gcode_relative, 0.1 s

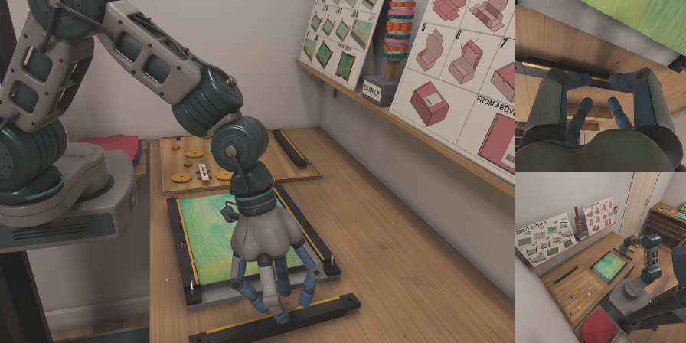R 414 -373 53, 20 -24 -95, 91 -31 27, 47, tips 0 -33 158, 33 0 157, 0 33 158, -33 0 157. Base. Camera 256 -844 520, 21 87 -44, 97 -23 1

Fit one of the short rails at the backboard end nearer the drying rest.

G91 G1 X-0.9 Y-5.2 Z1.7 A2.1 B1.3 C-3.4 S46.8
